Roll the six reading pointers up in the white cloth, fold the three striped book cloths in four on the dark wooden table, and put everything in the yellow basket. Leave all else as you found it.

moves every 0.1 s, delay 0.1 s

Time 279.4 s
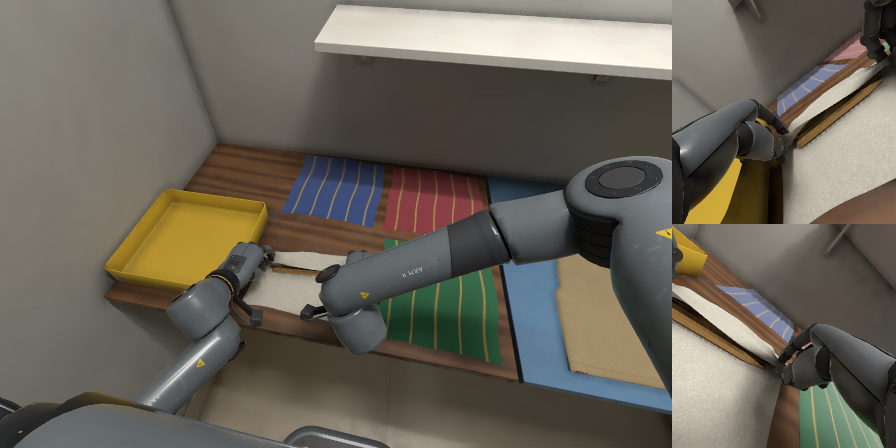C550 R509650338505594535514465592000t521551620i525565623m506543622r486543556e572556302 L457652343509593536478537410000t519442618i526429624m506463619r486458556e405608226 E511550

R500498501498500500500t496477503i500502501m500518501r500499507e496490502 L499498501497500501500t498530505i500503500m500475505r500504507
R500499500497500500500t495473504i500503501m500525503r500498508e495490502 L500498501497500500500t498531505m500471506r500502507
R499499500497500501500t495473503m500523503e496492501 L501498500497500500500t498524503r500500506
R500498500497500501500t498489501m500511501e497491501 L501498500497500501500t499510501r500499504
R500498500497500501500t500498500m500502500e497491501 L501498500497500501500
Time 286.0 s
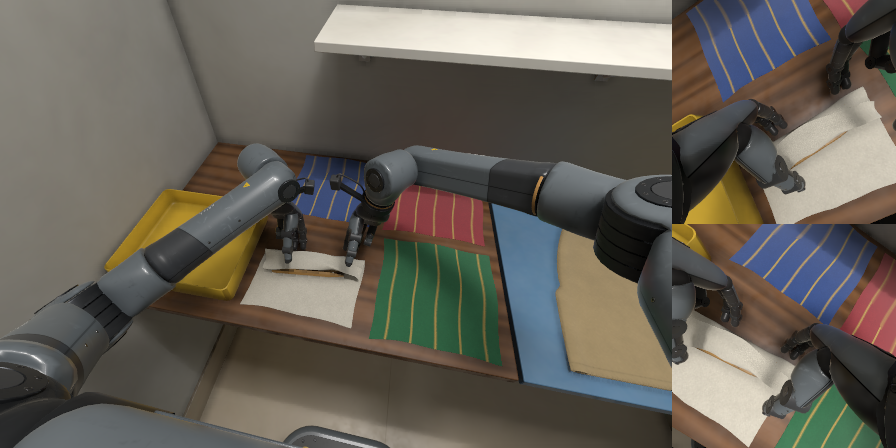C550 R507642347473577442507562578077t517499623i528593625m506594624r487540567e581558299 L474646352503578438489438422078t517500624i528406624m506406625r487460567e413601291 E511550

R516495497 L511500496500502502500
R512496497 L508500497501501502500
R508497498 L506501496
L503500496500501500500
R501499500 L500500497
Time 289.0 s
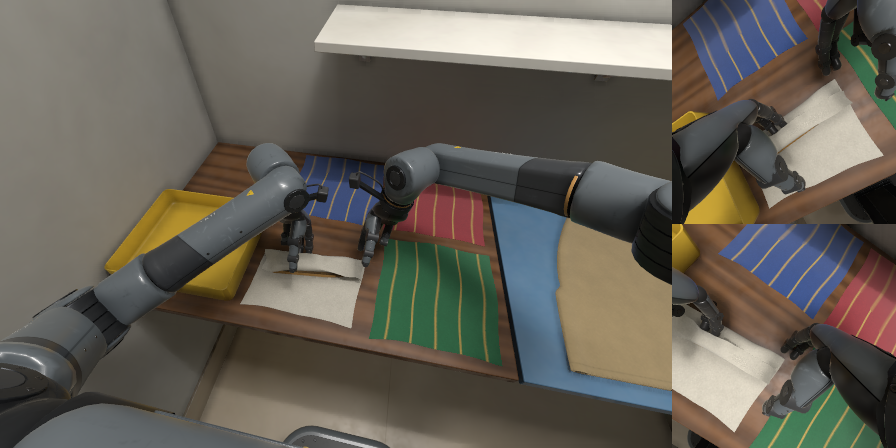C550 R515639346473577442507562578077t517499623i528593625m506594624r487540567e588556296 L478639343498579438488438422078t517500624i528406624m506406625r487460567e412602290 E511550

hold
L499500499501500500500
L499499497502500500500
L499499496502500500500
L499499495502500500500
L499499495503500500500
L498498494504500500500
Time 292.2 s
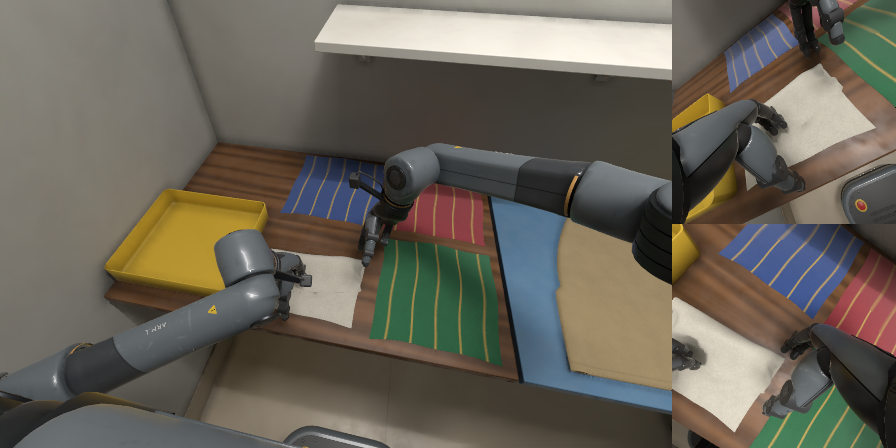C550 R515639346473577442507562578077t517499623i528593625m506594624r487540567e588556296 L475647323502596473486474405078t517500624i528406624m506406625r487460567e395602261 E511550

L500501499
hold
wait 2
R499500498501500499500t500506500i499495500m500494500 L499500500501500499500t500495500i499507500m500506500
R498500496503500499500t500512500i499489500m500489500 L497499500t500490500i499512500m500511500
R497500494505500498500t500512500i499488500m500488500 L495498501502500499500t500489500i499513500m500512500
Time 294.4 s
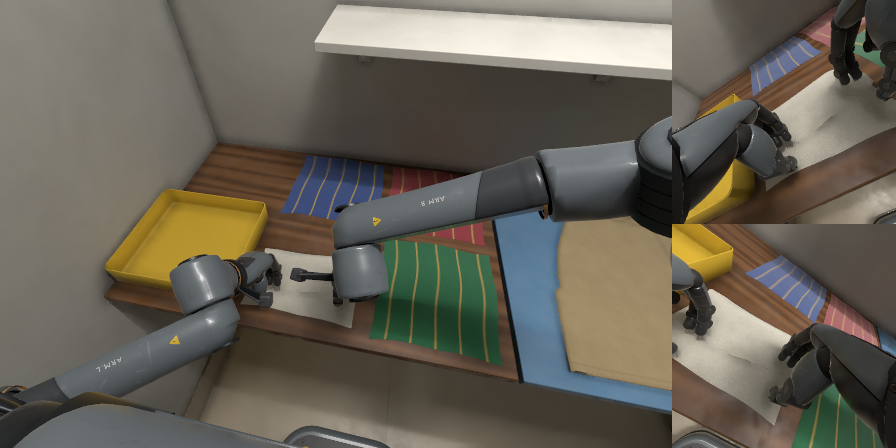C550 R500644325487599490516512598041t517518623i526576625m506576624r487541566e576543301 L462648328509599495484497401025t517474624i525432625m506432625r487460567e386593245 E511550

R493512494507500498500 L497507501
R495514496506500499500 L498508500
R497512498504500499500 L499507500
R498508499 L499505500
R499504500501500500500
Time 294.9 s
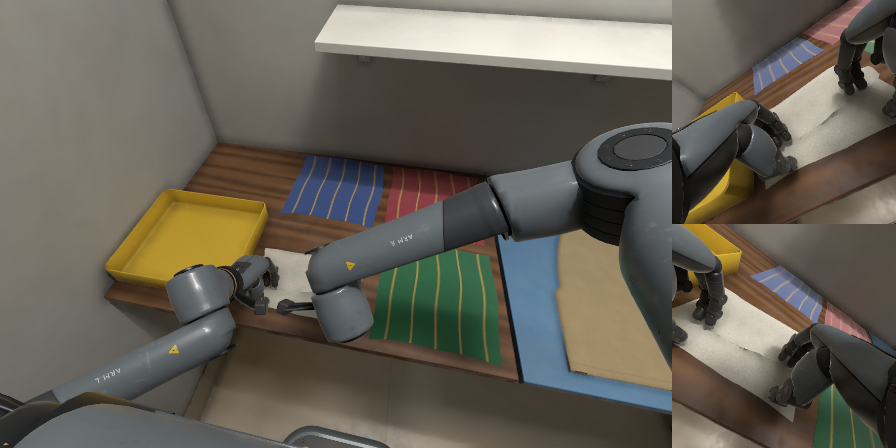C550 R497650322490599502517500599041t517518623i526576625m506576624r487541567e568548303 L461652328510599499483500401025t517474624i525432625m506432625r487460567e387593242 E511550

hold
hold
hold
R501501501 L500500501
R501501503501500500500 L500501501
R501502504 L501501501500500499500
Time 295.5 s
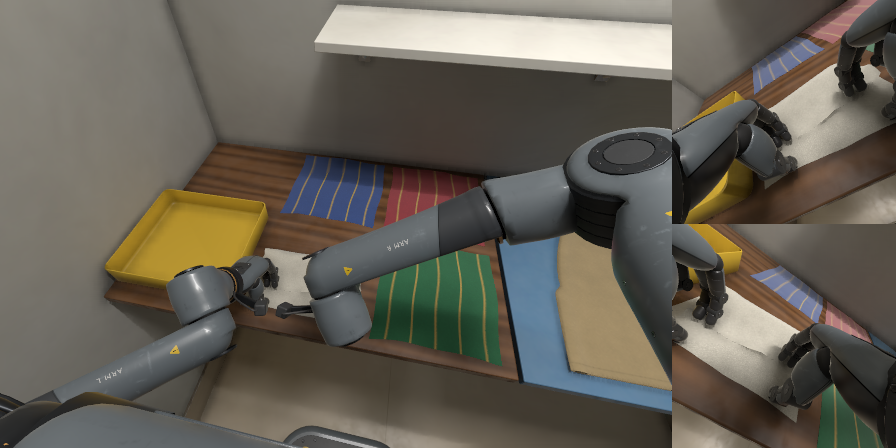C550 R497651323490599503517499599041t517518623i526576625m506576624r487541567e568549304 L460652328510599499483500401025t517474624i525432625m506432625r487460567e387594242 E511550

R501502504501500500500 L501501501
hold
hold
hold
R500500500 L500501500
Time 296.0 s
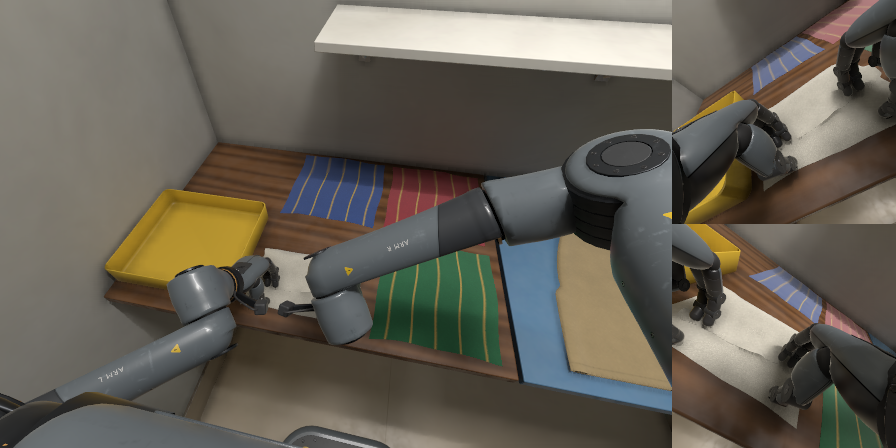C550 R497652324490599504517498599041t517518623i526576625m506576624r487541567e568550304 L461653329511599499483500401025t517474624i525432625m506432625r487460567e387594242 E511550

R500502500 L500503500
R499504500 L500504500
R499504500 L501505500
R500505500 L501506499
Rm500501500
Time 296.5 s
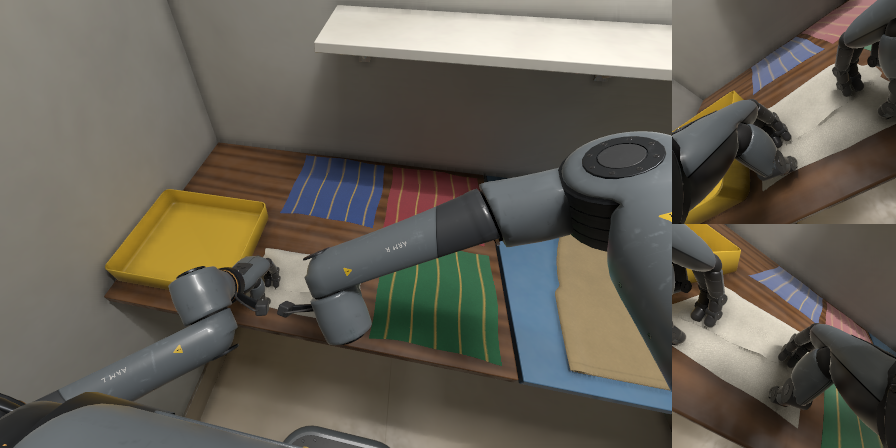C550 R497653325490599504517497599041t516518623i526576625m506576624r487541567e567550304 L461654329511599499483501401025t517474624i525432625m506433624r487460567e388595243 E511550

Lt500501500m500499501
Rm500501501
L499506500499500500500m500498501
hold
Rt501499501 Lt500502500
hold
Lm500498502
Rt501497501i500502500m500503501 Lt500504500i500498500m500495502
R500504501m500504501 L500506501t500505500m500494502
R500504502t502495500i500503500m500506500 L500506502t500507500i500496500m500491502
R500505503t502494500m500506500 L500506503t500507500m500490502
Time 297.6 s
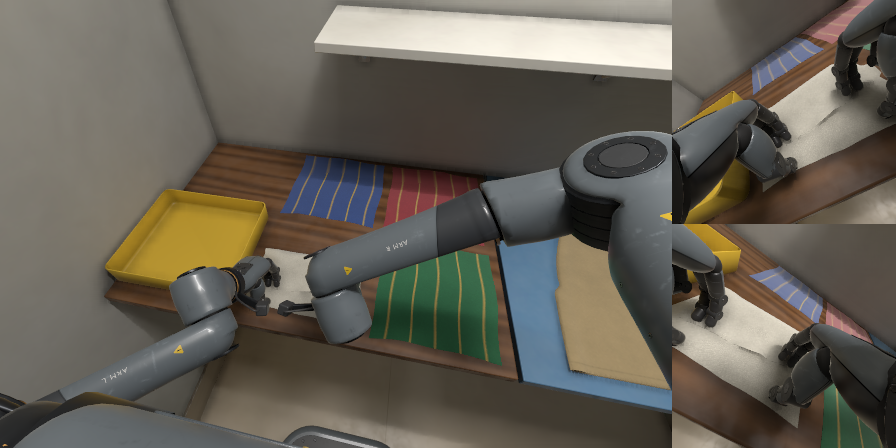C550 R497652325490599504517498599042t516518624i526577625m506576625r487541567e567550304 L461654330511599500483501401027t517476623i526431625m506433624r487460567e388595243 E511550

R501505503t502493500i500503500m500506500 L500506503t500508500i500496500m500488502
R501504502t501493500m500505501 L500505503t500508501i500497500m500487503
R500504502t501492500i500504500m500506501 L499505503t501509501i500496500m500485503
R500504502t501492500 L499506503500500500500t501509501i500496500m500485502
R500505502t501491499i500504500m500507500 L499506503t501509500i500496500m500485502
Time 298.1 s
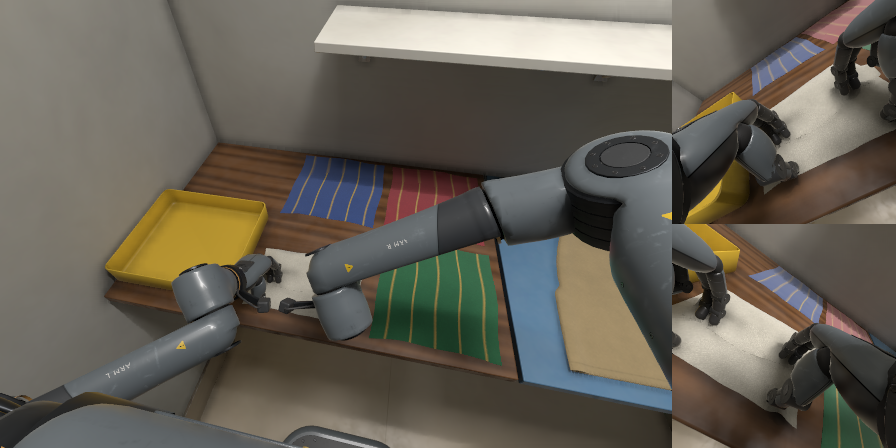C550 R497652326490599504517498599052t517512624i527581625m506582625r487541567e568550304 L461654331511599499483501401040t517482623i526425625m506426624r487460567e388595244 E511550

R500505502i500502500m500507500 L500506503t500509500i500497500m500485501
R500505502t500491499i500503500m500508500 Lt500510500i500496500m500488501
R500504502t500492500 L500506502t500510500i500496500m500489501
R501504502t500491500i500503500m500507500 L500506502t500511500i500495500m500490501
R500505502 L500506502
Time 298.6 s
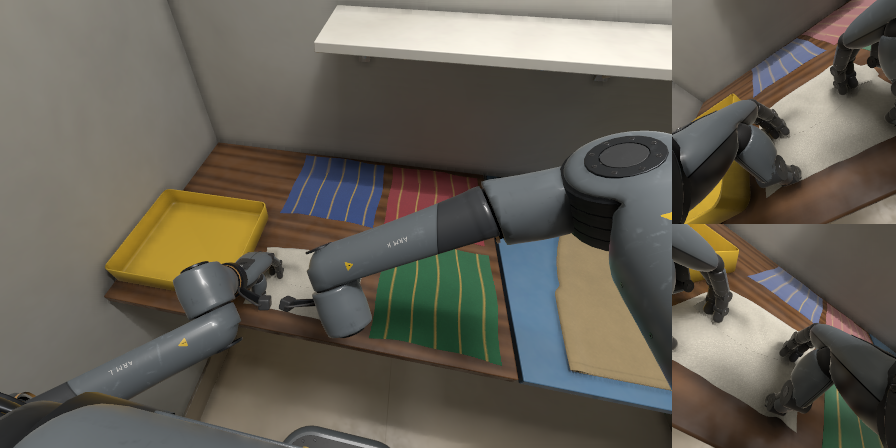C550 R497653327490599504517497599064t517506623i527585625m506588624r487541567e568550304 L462654332511599500483502401056t517489623i527420625m506413625r487460567e388596245 E511550

R500505501t500493500i500502500m500504501 L499506502t500509499m500494500
Rm500502501 Lt500505500m500493500
Rt500502501i500498500m500500501 Lt500491500i500504500m500503500r500500499
Rt500511500i500494500m500495500r500500498 Lt501479498i499509499m500511499r500500497
Rt500520500i499490500m500491500r500500497 Lt501470496i499513499m500516499
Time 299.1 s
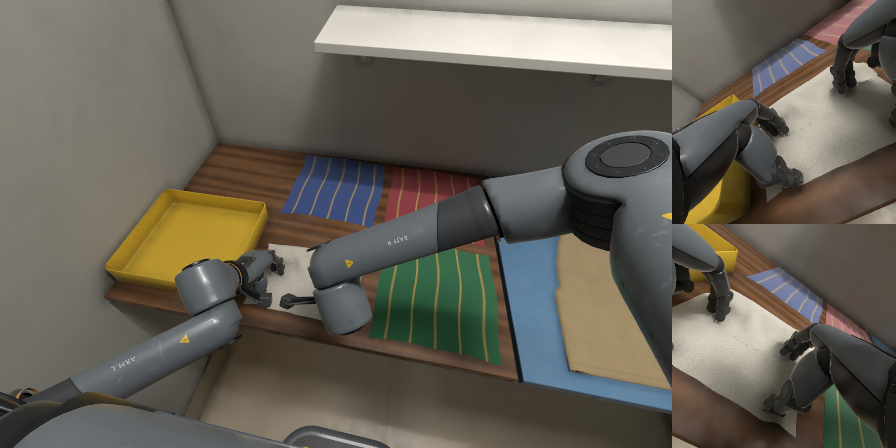C550 R497653328490599504517497599070t518503624i527588625m506592624r487541567e568550304 L462654333511599500483502401063t517493624i527417625m506408624r487460567e389596246 E511550

Rt500523499i499490500m500489499 Li499511499m500514499r500500497
Rt500517499r500500497 Lt500489498i499508499m500510499r500500497
Rt500509499i500495500m500493500r500500497 Lt500500501m500507500r500500497
Ri500495499m500495500 Lt499505502i500503500m500504501r500500497
Rr500500497 Lr500500497
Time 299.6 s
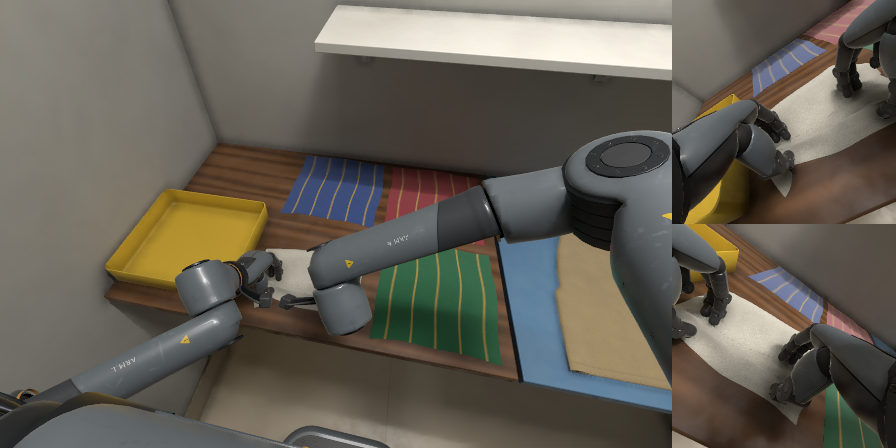C550 R497653327490599504517498599039t518522623i526576625m506581624r487541562e568550304 L462654333511599500483502402021t518466621i526431623m506424623r487460562e389596246 E511550

Rt499500500i500497500m500496500 Lt500504501
Rt499499500r500501498 Lt500503501r500499498
Ri500500501m500498501r500501500 Lt500503501r500499500
Rr500500502 Lt499503501r500499502
Rt499499501 Lt499504501i500500501r500500503
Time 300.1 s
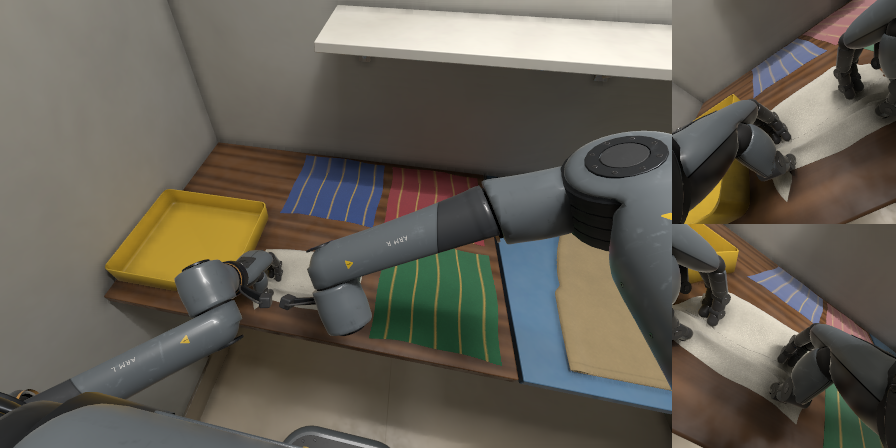C550 R497653328490599504517497599035t518522623i526571624m506577624r487541559e568550304 L462654333511599501483502402024t517470622i525433624m506426623r487459559e389596245 E511550

Rr500499503 Li500499501m500500501r500500503
Ri500499500 Lr500501503
Rm500499500r500500502 Lm500501501
Rr500500502
Lr500500501
Lr500500501
R501505500t500505499i500497499m500496500 L500506500t500497500i500503499m500503500
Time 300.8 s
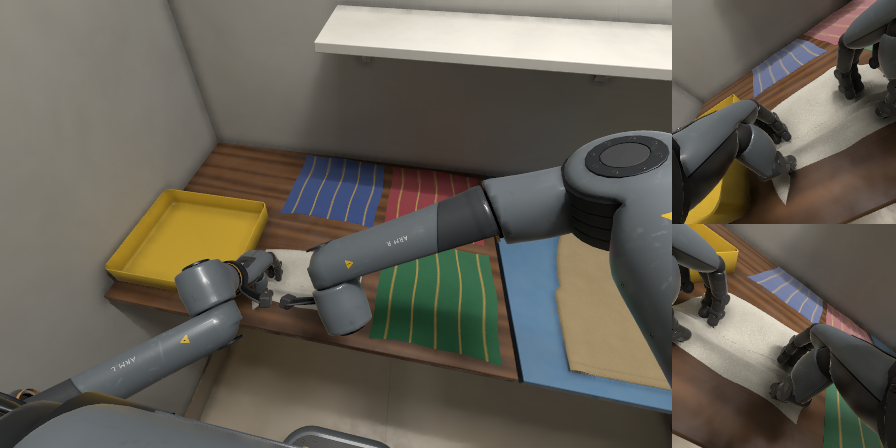C550 R497653328490599504517497599034t518523623i526571625m506577624r487540564e568550304 L462654333511599501483502402026t517472623i525432625m506426624r487460564e389596246 E511550

R501506502t500513497i499492498m500492498r500500499 Lt501488497i499507498m500507499r500500499
R502506503t501522494i499488497m500488497r500500497 L500507501t502479493i499512497m500511497r500500497
R502506503t502522493i499489497m500488497 L499507503t502479493i499511497m500511497
R501504503t501515495i499492498m500491499r500500497 L499506502i499508498m500508498r500500497
R501503502499500500500t501508498i500494499m500494500r500500497 L500505501t501493498i500506499m500505500r500500497
R501503503498500500500t500507498i500494499m500495500 L500505501498500500500t501493498i499506499m500504500
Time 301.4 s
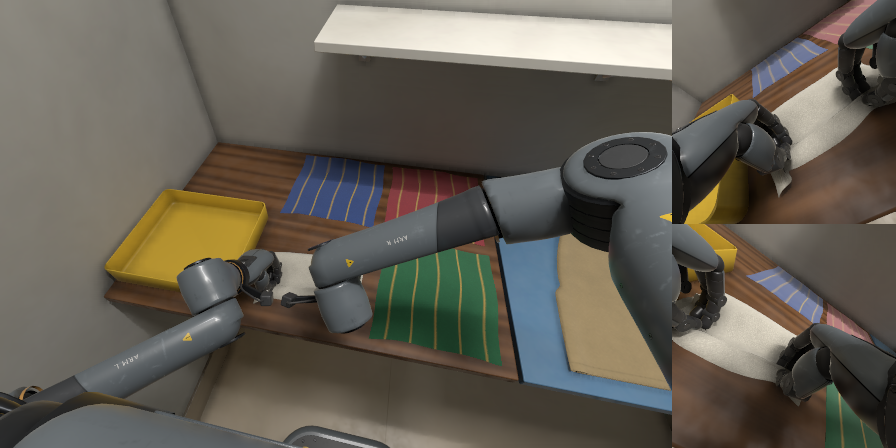C550 R497653329490599504517497599001t519543618i525559622m506563620r487541561e568550304 L462655334511599500483502401000t518453617i524443622m506438620r487460561e389597246 E511550

R501503504t501509498i499493499m500495500r500501497 L500505502i499507498m500504500r500499497
R501504504498500500500t501510497i499492499m500495500 L500505503t502491497i499508498m500504500
R502504504498500500500i499491498 L500505503498500500500t502490496i499508498m500504500
R502504504498500500500t501512495i499490497m500496499r500501499 L500505503497500501500i499508498r500499499
R502505505497500500500t501513495i499489497m500496499 L499505504t502488495i499509497m500503499
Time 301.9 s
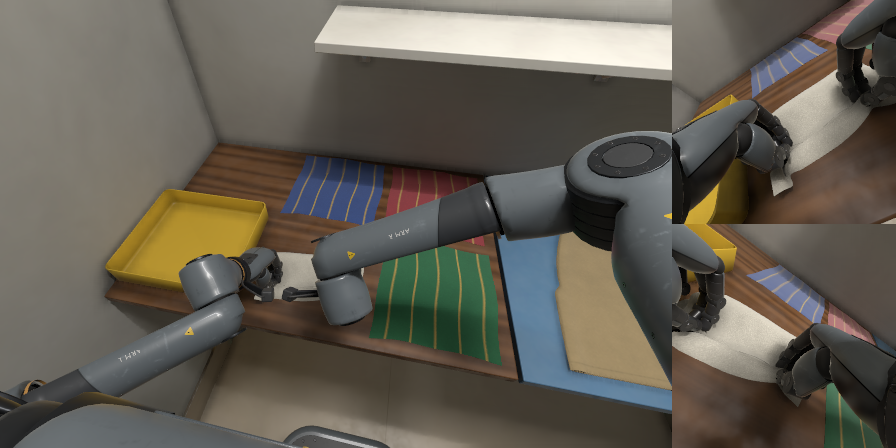C550 R497653331490599502517500599000t518543619i524558623m506557621r487541557e568550304 L462655336511599499483501402000t517453619i524445623m506444620r487459557e389597249 E511550

R502505505m500496499r500501499 Lm500503499r500499499
Rt502514495 Li499509497
R501505502499500500500t502515494i499489496m500496498 Lt500507505i500500502m500497505r500502510
Rt502516494i499488496m500495498 Lm500498504
L499506502t501504503i500501501m500499503
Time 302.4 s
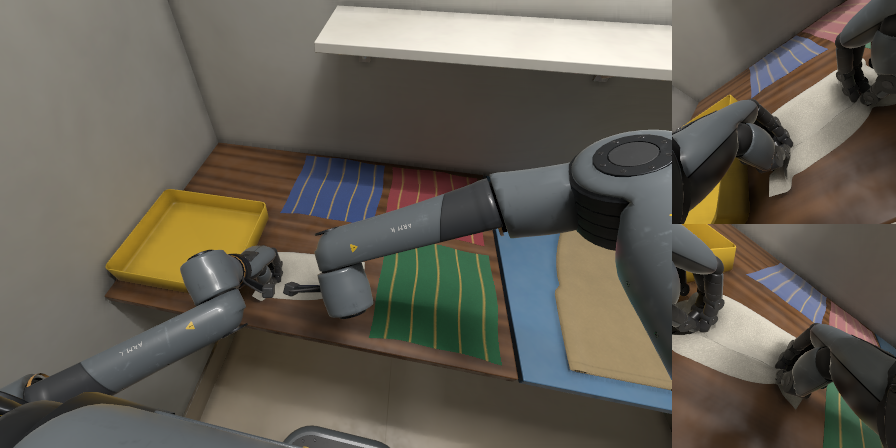C550 R498653332489599500516502599000t518543620i524557624m506555621r486543556e569550304 L462654337511599498483499402000t516454620i524446623m506445621r487458558e389597250 E511550

Lt500499501i500505500m500501502
Rt502517493i499487495m500495498 Lm500501502
R500501502500500500500 L500501502500500500500t500498501i499506499m500502502
Lt500497500m500503501
Ri499486495m500494498 Lm500504501
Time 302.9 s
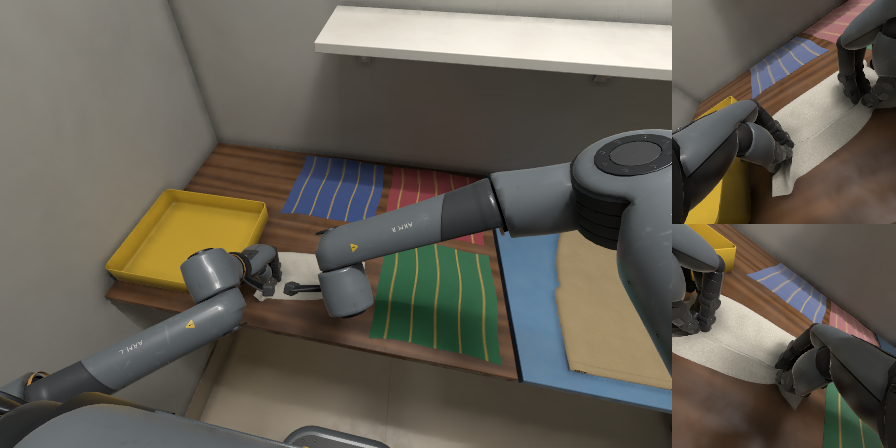C550 R497653331489599500516502599000t518543621i524557624m506555622r486543556e569549304 L462654337510599498482500402000t516458624i524447626m506448624r487460566e389597250 E511550

Rt502517492m500494497 Lt501495499i500504499
Lt502486495i499509497m500503498r500500499
Rt502518492m500494497 Lt504476491i499514495m500507495r500500497
Lt504471487i499517493m500510493
Ri499486494 Lr500500497
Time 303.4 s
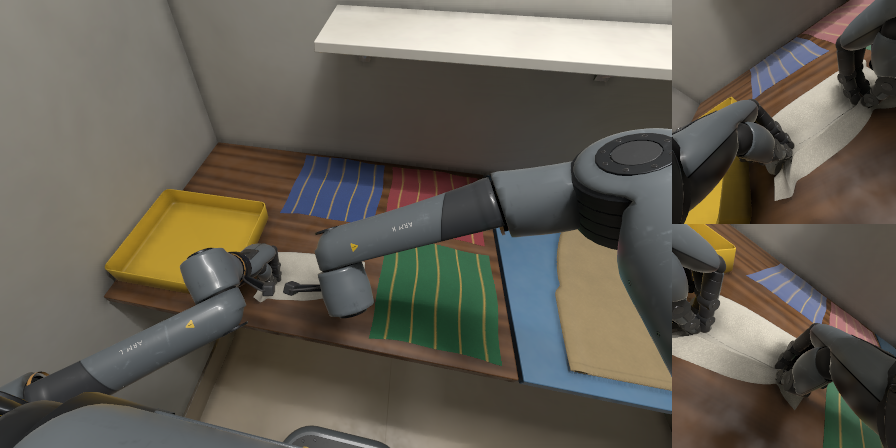C550 R497653331489599500516502599000t518543621i524557625m506554622r486543556e569549303 L462654337510599498482500402000t516456624i524448625m506451624r487460565e389597250 E511550

Rm500493497 Lr500500497
L499499500
L499495500r500500497
L500492500500503500500r500500497
L500492499500506501500
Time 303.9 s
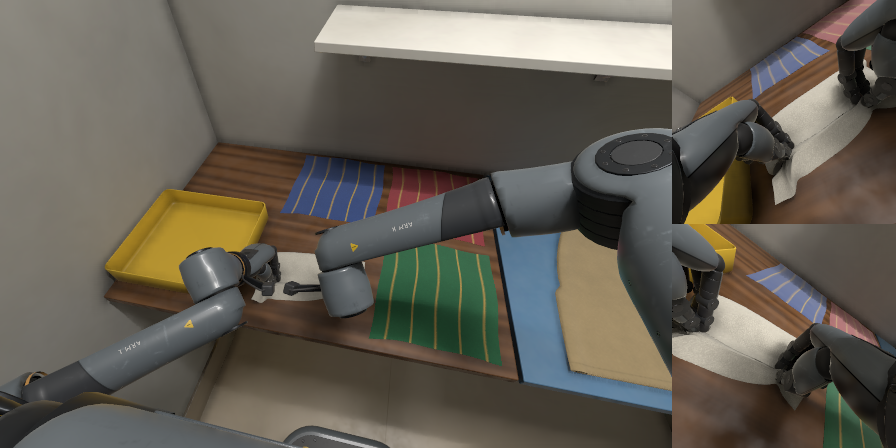C550 R497653331489599500516502599000t518543621i524557625m506554622r486543556e569549303 L462653337510599498483500402000t516455624i524448625m506451623r487460561e389596250 E511550

L499493499500510501500t503482492i499509496m500503497r500499500
L498495498501512501500t501505499i501493500m500488501r500500504
L497496497501514502500t501525501i502480500m500476502r500501506
L497498496501514502500t501529501i502478499m500480501r500500506
L497499496501514501500i502482499m500482500r500500504
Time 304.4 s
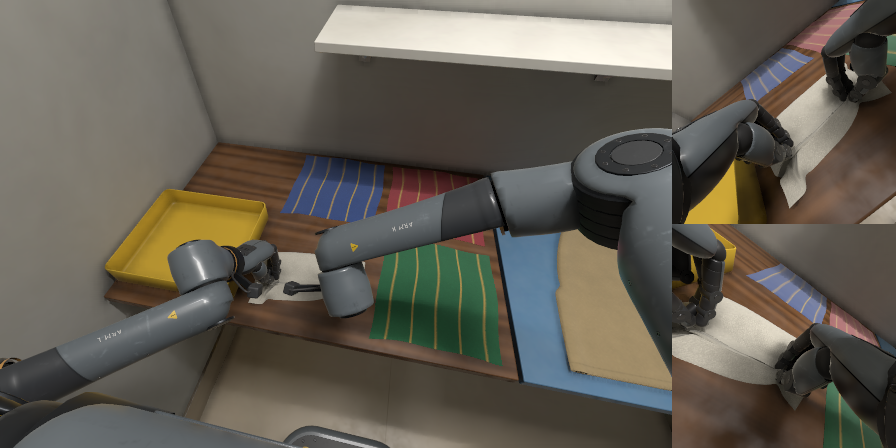C550 R497653331489599500516502599000t518543621i524557625m506554622r486543556e569549303 L461649336507600497464500407002t517459623i525441625m506441624r487460562e384589253 E511550

L497500496501514501500i501491499m500491500
L497501496501514502500
L497501495501514502500
L497501495501514502500
L497501495501513502500
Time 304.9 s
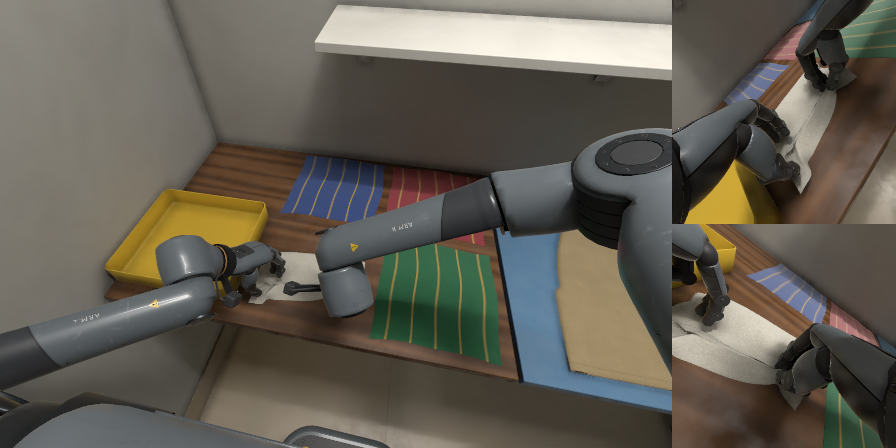C550 R497653331489599500516502599000t518543621i524557625m506554622r486543556e569549303 L459649333503600497441500419043t517483624i526423625m506423625r487460566e379577257 E511550

L498502496501513501500
L499502497501514501500
L499502499501512501500
L500502500501510501500
L500503500500508500500
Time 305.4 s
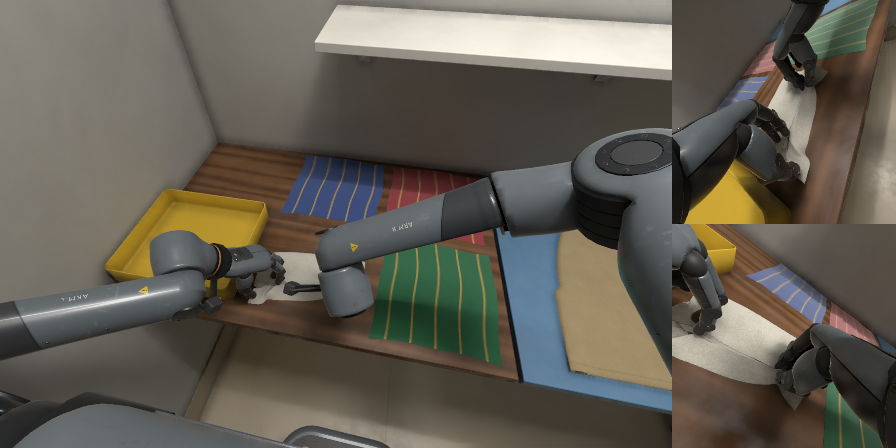C550 R497653331489599500516502599000t518543621i524557625m506554622r486543556e569549303 L458650331500600499423499436044t517483624i526423624m506423625r487460566e377567263 E511550

L500502500500505500500
L500501500500503500500
hold
hold
L500501500499501500500
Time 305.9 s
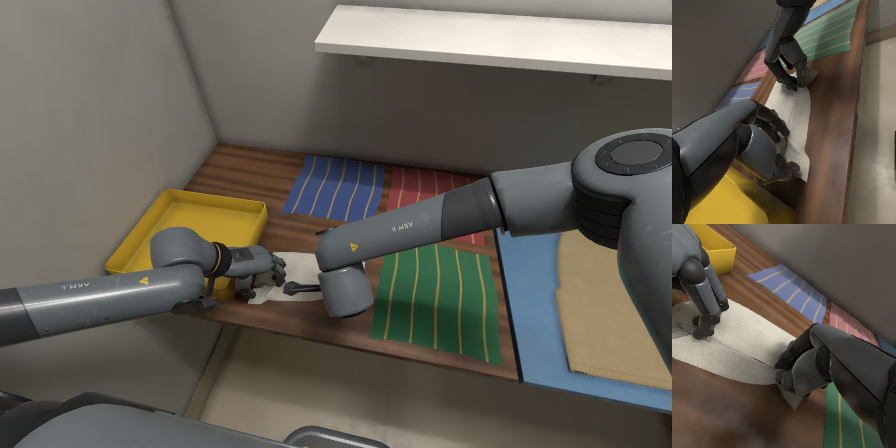C550 R497653331489599500516502599000t518543621i524557625m506554622r486543556e569549303 L458651331500600500417499444044t517483624i526423624m506423625r487460566e377564266 E511550

L501502500500503500500
L502503499500505500500
L502503499500507500500
L502503499500508500500
L503503499500507500500
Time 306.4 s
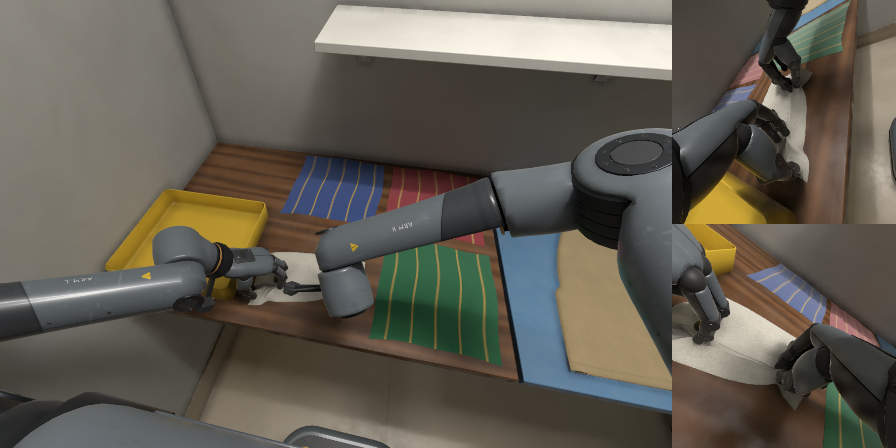C550 R497653331489599500516502599000t518543621i524557625m506554622r486543556e569549304 L458652331500600499414499450044t517483624i526423624m506423625r487460566e377563268 E511550

L502503499500506499500
L501503499500504499500
L501501500500502500500
hold
hold
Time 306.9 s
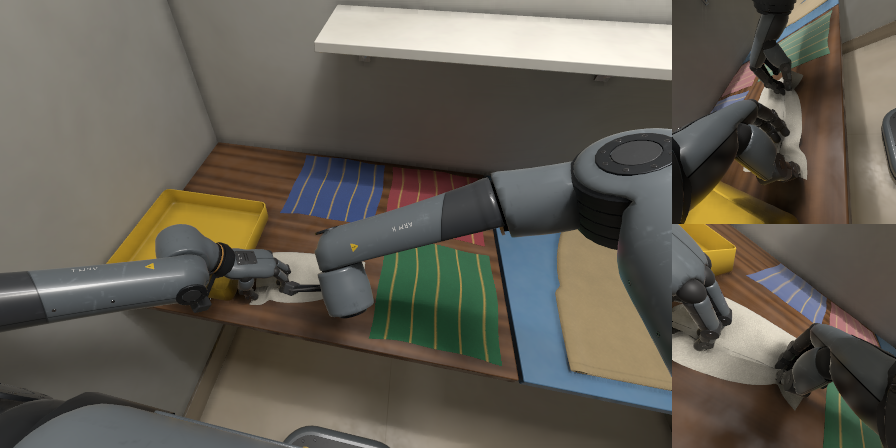C550 R497653331489599500516502599000t518543621i524557625m506554622r486543556e569549303 L459653331500600499409500458044t517483624i526423624m506423625r487460566e378563271 E511550

hold
L500501500
L500503500
L500505500
L500507500
Lt499500499
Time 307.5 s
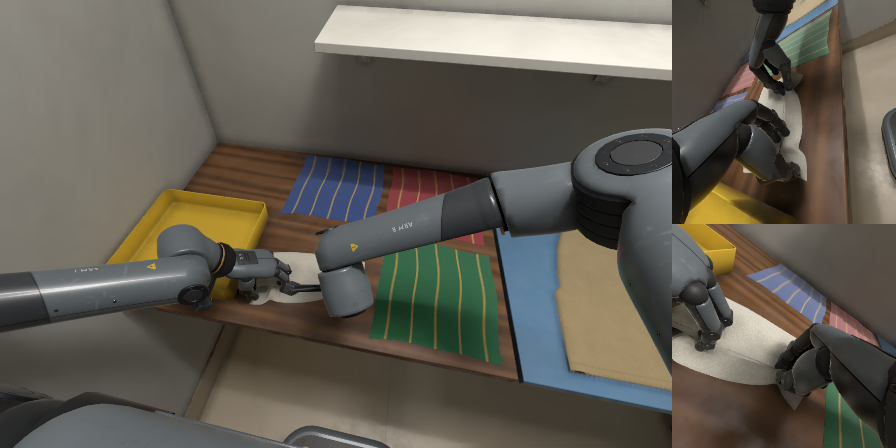C550 R497653332489599500516502599000t518543621i524557625m506554622r486543556e569549304 L459653331500600500409500458044t517484624i526423624m506423625r487460566e378563271 E511550

L498506500
Lt500499499
hold
Lt499498500
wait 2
L500505501t500496500i500504500m500504500
L501506501t500495500m500505500
